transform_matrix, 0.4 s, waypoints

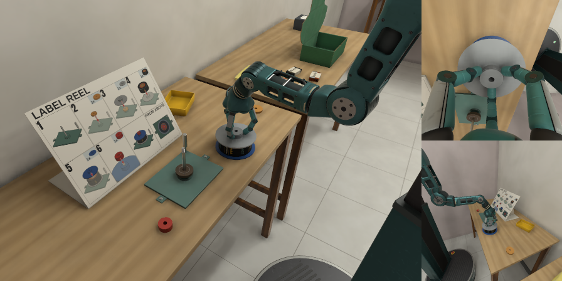R 459 86 72, 0 0 -100, -100 2 0, 43, tips 0 -30 152, 25 14 152, -26 15 152. Base. Camera -206 602 687, 67 -41 -62, -52 -85 1
matrix: -0.025 -1.000 0.003 0.459 -1.000 0.025 0.001 0.086 -0.001 -0.003 -1.000 0.072; gripper: 0.043; thumb: 0.000 -0.030 0.152; index: 0.025 0.014 0.152; middle: -0.026 0.015 0.152
base: 0.000 0.000 0.000

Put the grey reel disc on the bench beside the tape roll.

matrix: -0.021 -1.000 0.000 0.457 -1.000 0.021 -0.002 0.097 0.002 0.000 -1.000 0.096; gripper: 0.062; thumb: 0.000 -0.042 0.152; index: 0.036 0.020 0.152; middle: -0.036 0.021 0.152
